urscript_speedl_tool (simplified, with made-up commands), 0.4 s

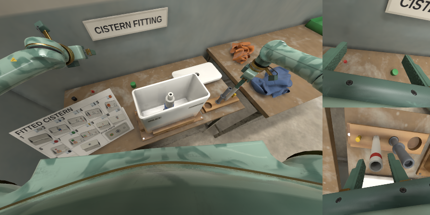R 468 497 422, 0 100 1, -76 1 -65, 45. L -377 324 451, -20 57 80, 97 0 24, 110. Base. Camera 694, 0 88 47, 100 0 0

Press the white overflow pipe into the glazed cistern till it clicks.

right: speedl(in_tool([0.000, 0.000, 0.028, -0.01, 0.01, 0.00]), a=5)
right: rq_move(150)
left: speedl(in_tool([0.000, 0.000, 0.000, 0.00, 0.00, 0.00]), a=5)
left: rq_move(0)
set_base([0.000, 0.000, 0.000])
